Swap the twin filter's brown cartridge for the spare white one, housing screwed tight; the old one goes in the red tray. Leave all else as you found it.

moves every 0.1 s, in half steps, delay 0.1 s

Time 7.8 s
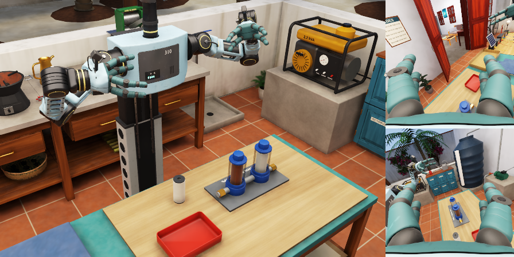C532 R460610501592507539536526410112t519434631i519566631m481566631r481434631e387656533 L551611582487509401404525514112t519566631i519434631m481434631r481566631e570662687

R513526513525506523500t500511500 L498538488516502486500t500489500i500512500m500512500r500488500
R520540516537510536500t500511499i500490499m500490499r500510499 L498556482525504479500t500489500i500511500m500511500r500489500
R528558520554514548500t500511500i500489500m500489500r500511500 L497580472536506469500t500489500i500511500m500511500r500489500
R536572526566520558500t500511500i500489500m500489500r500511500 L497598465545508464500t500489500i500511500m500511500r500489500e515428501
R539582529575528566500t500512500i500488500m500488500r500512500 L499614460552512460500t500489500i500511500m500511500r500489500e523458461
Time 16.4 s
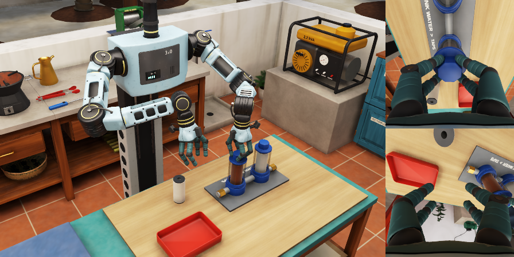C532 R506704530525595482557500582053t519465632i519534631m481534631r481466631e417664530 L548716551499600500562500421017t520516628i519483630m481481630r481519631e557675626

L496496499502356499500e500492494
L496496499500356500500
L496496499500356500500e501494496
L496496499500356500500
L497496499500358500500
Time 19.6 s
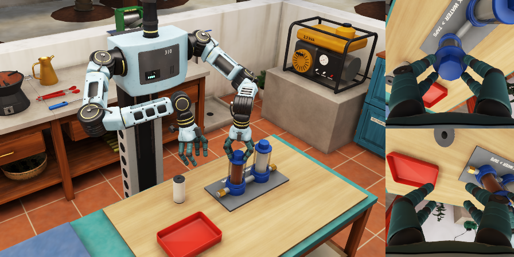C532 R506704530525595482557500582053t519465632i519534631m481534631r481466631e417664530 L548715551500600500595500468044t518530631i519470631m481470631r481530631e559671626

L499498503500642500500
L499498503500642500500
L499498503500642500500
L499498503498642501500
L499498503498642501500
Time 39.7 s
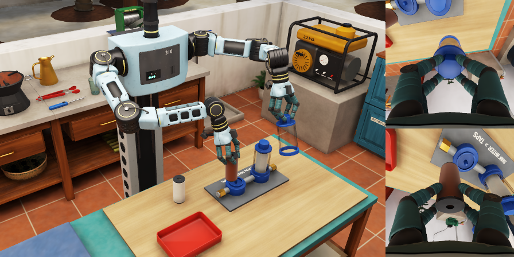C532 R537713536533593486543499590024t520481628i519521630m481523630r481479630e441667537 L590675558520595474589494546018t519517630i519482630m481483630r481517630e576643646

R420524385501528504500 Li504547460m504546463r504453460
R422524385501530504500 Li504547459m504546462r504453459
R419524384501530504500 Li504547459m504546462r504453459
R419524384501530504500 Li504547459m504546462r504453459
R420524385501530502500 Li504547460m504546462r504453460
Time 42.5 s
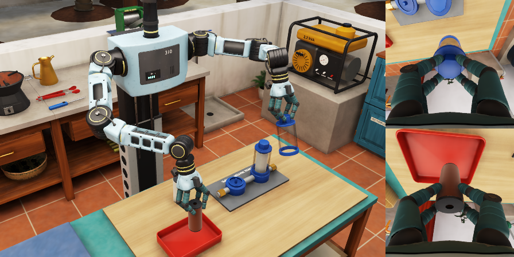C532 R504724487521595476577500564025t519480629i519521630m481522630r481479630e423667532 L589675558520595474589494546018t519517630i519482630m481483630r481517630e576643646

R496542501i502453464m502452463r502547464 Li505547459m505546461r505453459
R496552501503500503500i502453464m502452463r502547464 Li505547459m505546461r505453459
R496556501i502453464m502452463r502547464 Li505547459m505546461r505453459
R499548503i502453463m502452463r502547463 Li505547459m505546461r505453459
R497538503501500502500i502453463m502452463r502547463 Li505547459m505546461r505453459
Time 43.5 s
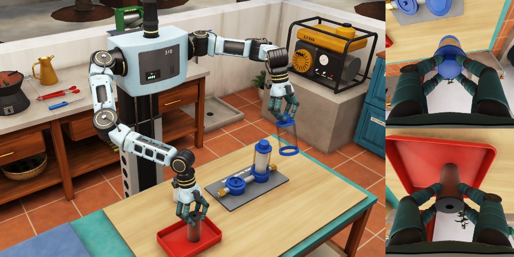C532 R504738487518596477577501564025t520480629i519521630m481522630r481479630e427672534 L589675558520595474589494546018t519517630i519482630m481483630r481517630e576643646

R498500501i502453464m502452463r502547464 Li505547459m505546462r505453459
Ri502453464m502452463r502547464 Li505547459m505546461r505453459
Rt498530485i502453463m502452463r502547463 Li505547459m505546461r505453459
Ri502453463m502452463r502547463 Li505547459m505546462r505453459
Rt499523490i502461475m502460475r502539475 Li505547459m505546462r505453459
Rt499508498i501485495m501485495r501515495 Li505547459m505546462r505453459
R496500501500498500500t500499500i500501500m500501500r500499500 Li505547459m505546462r505453459
Rt500497500i500503500m500503500r500497500 Li505547459m505546462r505453459
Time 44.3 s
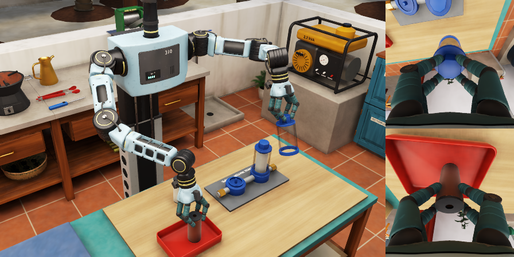C532 R504738487518596477576501565027t520479630i519522630m481523630r481478630e427672534 L589675558520595474589494546018t519517630i519482630m481483630r481517630e576643646

Rt500495500i500504500m500504500r500495500 Li505547459m505546462r505453459
Rt499487500i500511500m500511500r500489500 Li505547459m505546462r505453459
Rt499486501i500513500m500512500r500488500 Li505547459m505546462r505453459
Rt499490501i500510501m500509501r500491501 Li505547459m505546462r505453459
R499496503t499497501i500504501m500503501r500496501 Li505547459m505546462r505453459
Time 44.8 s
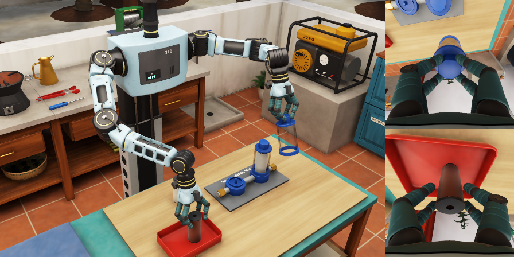C532 R504739487518596477576501565051t519466630i519533630m481534630r481467630e427672534 L589675558520595474589494546018t519517630i519482630m481483630r481517630e576643646

R499490503r500500501 Li505547459m505546462r505453459
R499480503i500499500r500501500 Li505547459m505546462r505453459
R497464503m500499500 Li505547459m505546462r505453459
R497448503 Li505547459m505546462r505453459
R494436513 Li505547459m505546462r505453459
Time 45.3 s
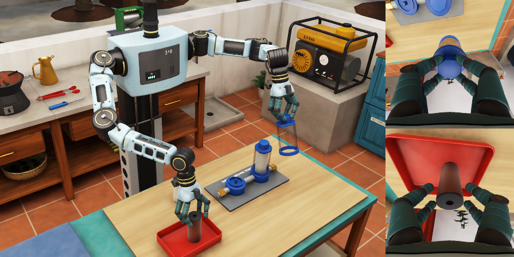C532 R504736487518596477576501565053t518465631i519535631m481535631r481466631e426671534 L589675558520595474589494546018t519517630i519482630m481483630r481517630e576643646

R490432528499498498500 Li505547459m505546462r505453459
R482442552499494498500 Li505547459m505546462r505453459
R475456576499492498500 Li505547459m505546462r505453459
R466474600499488498500e435498494 Li505547459m505546462r505453459
R461488616499486498500e430500498 Li505547459m505546462r505453459
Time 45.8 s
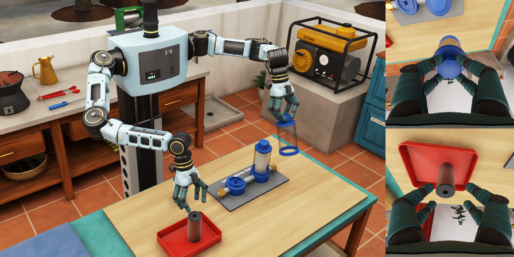C532 R502724495520595477574501567053t518465631i519534631m481535631r481466631e419668532 L589675558520595474589494546018t519517630i519482630m481483630r481517630e576643646

R456498628499484498500 Li505547459m505546462r505453459
R456502633501482497500 Li505547459m505546462r505453459
R456504635502482499500 Li505547459m505546462r505453459
R457502632501482497500 Li505547459m505546462r505453459
R460502621499484498500 Li505547459m505546462r505453459
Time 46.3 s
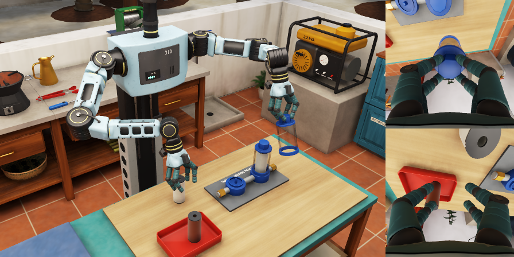C532 R494724519524595478566500575053t518465631i519534631m481535631r481466631e405669532 L589675558520595474589494546018t519517630i519482630m481483630r481517630e576643646

R466504606499486498500 Li505547459m505546462r505453459
R472502581 Li505547459m505546462r505453459
R479502558502494499500 Li505547459m505546462r505453459
R488500534 Li505547459m505546462r505453459
Li505547459m505546462r505453459
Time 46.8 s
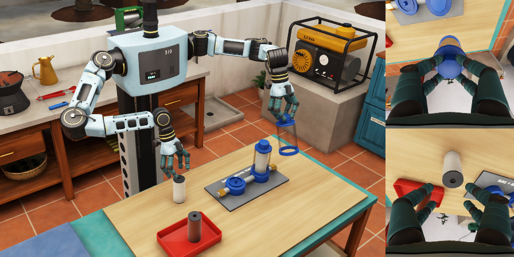C532 R488724537527594480561500580053t518465631i519534631m481535631r481466631e398671534 L589675558520595474589494546018t519517630i519482630m481483630r481517630e576643646

Li505547459m505546462r505453459
Li505547459m505546462r505453459
Li505547459m505546462r505453459
Li505547459m506546462r505453459
R499502503 Li505547459m506546462r505453459
R501510502 Li505547459m506546462r505453459
R503522501500498500500 Li505547459m506546462r505453459
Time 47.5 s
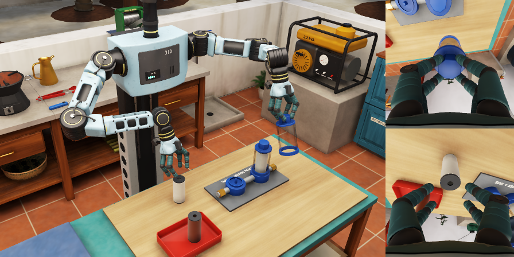C532 R488724538527594480560500580053t518465631i519534631m481535631r481466631e398671534 L589675558520595474589494546018t519517630i519482630m481483630r481517630e576643646

R502536499 Li505547459m506546462r505453459
R504548499 Li505547459m506546462r505453459
R503558501 Li505547459m506546462r505453459
R503558501e508514506 Li505547459m506546462r505453459
R499552503 Li505547459m506546462r505453459
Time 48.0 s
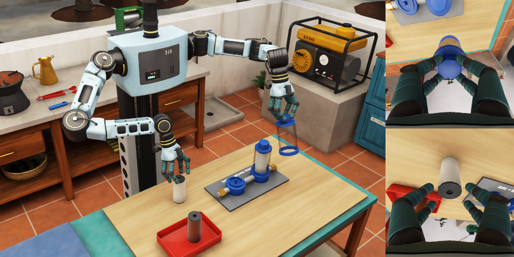C532 R489734538527594481560500580053t518465631i519534631m481535631r481466631e399674536 L589675558520595474589494546018t519517630i519482630m481483630r481517630e576643646

R498540501 Li505547459m506546462r505453459
R497528503 Li505547458m506546461r505453458
R498514501 Li505547458m506546461r505453458
Li505547459m506546462r505453459
R498502501 Li505547459m506546462r505453459
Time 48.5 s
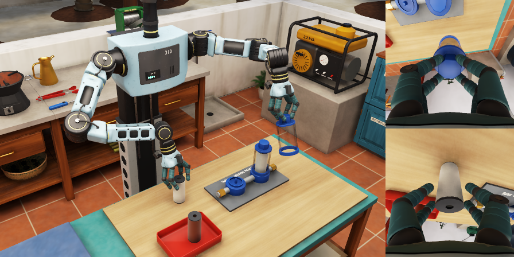C532 R489739538527594480560500580053t518465631i519534631m481535631r481466631e400676536 L589675558520595474589494546018t519517630i519482630m481483630r481517630e576643646

Li505547459m506546462r505453459
Li505547459m506546462r505453459
Li505547458m506546461r505453458
Rt500506500i500494500m500494500r500506500 Li505547458m506546461r505453458
R497498503t500512500i500488500m500488500r500512500 Li505547459m506546462r505453459
Rt500512500i500488500m500488500r500512500 Li505547459m506546462r505453459
Rt500512500i500488500m500488500r500512500 Li505547458m506546461r505453458
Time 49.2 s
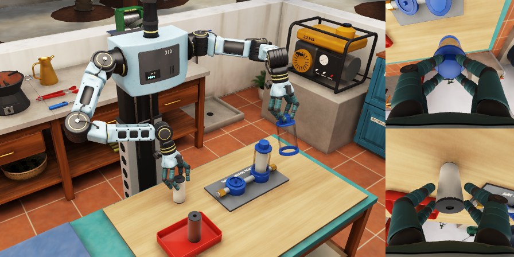C532 R489740538527594480560500580044t518470631i519531631m481531631r481470631e400676537 L589675558520595474589494546018t519517630i519482630m481483630r481517630e576643646

Rt500505499i500493498m500492498r500507498 Li505547458m506546461r505453458
Rt500517493i500473488m500472488r500527488 Li505547458m506546461r505453458
Rt500530484i500455472m500455472r500544472 Li505547458m506546461r505453458
Rt500535478i500450462m500450462r500550462 Li505547458m506546461r505453458
Rt500534480i500451463m500451463r500549463 Li505547458m506546461r505453458
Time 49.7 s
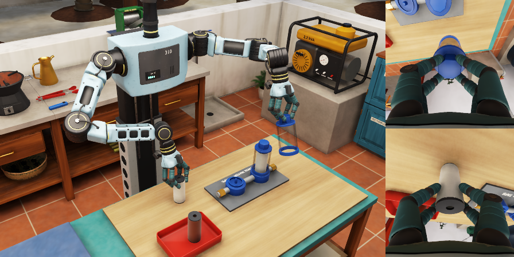C532 R489740538527594480560500580028t519479630i519522630m481523631r481478630e399676537 L589675558520595474589494546018t519517630i519482630m481483630r481517630e576643646

Rt499532481r500548464 Li505547458m506546461r505453458
Rt499531482 Li505547458m506546461r505453458
R499490503m500451463 Li505547458m506546461r505453458
R499478503 Li505547458m506546461r505453458
R503460503498498501500 Li505547458m506546461r505453458
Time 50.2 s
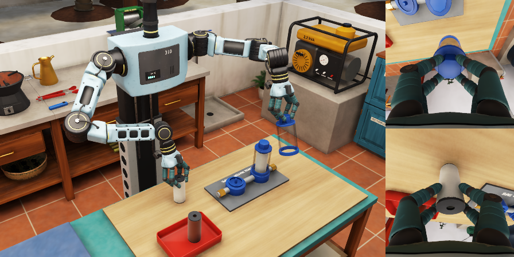C532 R489739538527594480560500580026t519480629i519522630m481522631r481479630e399675536 L589675558520595474589494546018t519517630i519482630m481483630r481517630e576643646

R510444505 Li505547458m506546461r505453458
R528434510501494502500 Li505547458m506546461r505453458
R551432515501492502500 Li505547458m506546461r505453458
R578440520501488504500 Li505547458m506546461r505453458
R603452525501484504500 Li505547458m506546461r505453458
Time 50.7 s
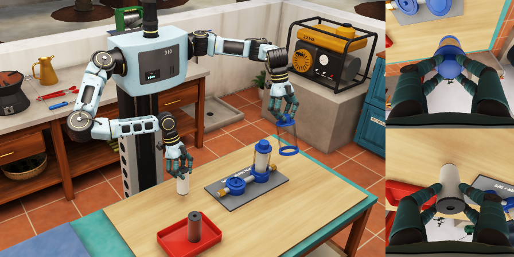C532 R496727539527595481556500583026t519480629i519522630m481522631r481479630e406674534 L589675558520595474589494546018t519517630i519482630m481483630r481517630e576643646

R619462530501480504500 Li506547458m506546461r506453458
R627466534501478504500 Li506547458m506546461r506453458
R630468535501478502500e635484519 Li506547458m506546461r506453458
R632468536503478501500 Li506547458m506546461r506453458
R631470534503478501500 Li506547458m506546461r506453458
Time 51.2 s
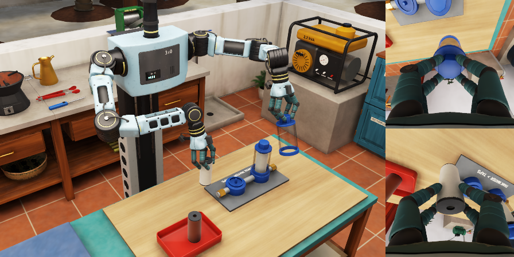C532 R521721545526596486544501590026t519480629i519522630m481522631r481479630e432672536 L589675558520595474589494546018t519517630i519482630m481483630r481517630e576643646

R629472533503478501500 Li506547458m506546461r506453458
R616480531501480502500 Li506547458m506546461r506453458
R599488526500484500500 Li506547458m506546461r506453458
R572500520499488498500 Li506547458m506546461r506453458
R546510512499492498500 Li506547458m506546461r506453458
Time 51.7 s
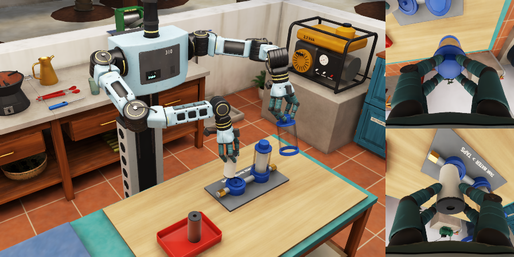C532 R544718551525596491532500595026t519480629i519522630m481522631r481479630e454667546 L590675558520595474589494546018t519517630i519482630m481483630r481517630e576643646

R523514507 Li506547458m506546461r506453458
R509514501t499531483i501451462m501451462r501548465 Li506547458m506546461r506453458
R500510500 Li506547458m506546461r506453458
Li506547458m506546461r506453458
Li506547458m506546461r506453458
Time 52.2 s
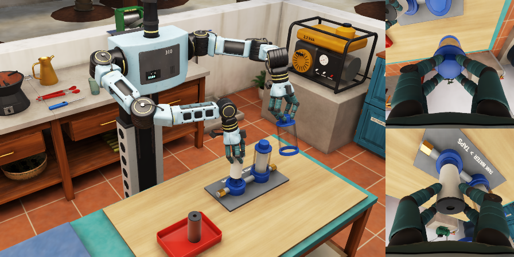C532 R547720552526596492531500595026t519480629i519522630m481522630r481479630e457667548 L589675558520595474589494546018t519517630i519482630m481483630r481517630e576643646

Li506547458m506546461r506453458
Li506547458m506546461r506453458
Li506547458m506546461r506453458
Li506547458m506546461r506453458
Li506547458m506546461r506453458
R496498499 Li506547458m506546461r506453458
Li506547458m506546461r506453458
Li506547458m506546461r506453458
Li506547458m506546461r506453458
Li506547458m506546461r506453458
Li506547458m506546461r506453458
Li506547458m506546461r506453458
R496500499501500497500 Li506547458m506546461r506453458
R496504499503500495500 Li506547458m506546461r506453458
R495508497502500493500 Li506547458m506546461r506453458
